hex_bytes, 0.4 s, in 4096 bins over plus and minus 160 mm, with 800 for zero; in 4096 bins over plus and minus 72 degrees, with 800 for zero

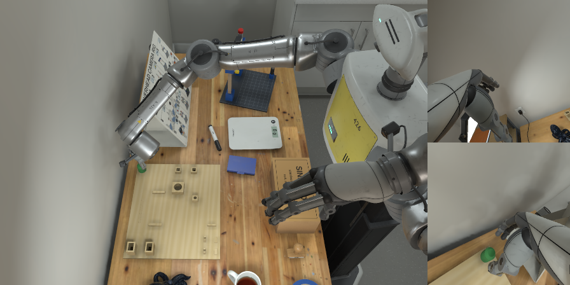R -290 1148 762, 0 100 0, -49 0 87, 61, tips 12 12 134, 26 89 136, 7 90 135, -11 43 71. L 145 570 278, -48 87 -11, 86 49 15, 104, tips 9 10 133, 25 -112 135, 6 -113 135, -11 -113 131. Base. Camera 1229, 0 81 59, 100 0 0

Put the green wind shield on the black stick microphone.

7EF81F80980080080068A800800800800800800800800800800800800800800800800800800000800800800800800800800800800800800800800800800
